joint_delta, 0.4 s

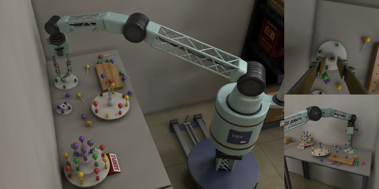R joints 99 68 35 0 77 58, -134 -1074 83, 0 0 -100, -39 92 0, 44. Torso joints 50. Base. Camera 1372 -430 1397, -72 -7 -69, -11 99 0

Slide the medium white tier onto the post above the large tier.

R501506516500478498500 B500500500
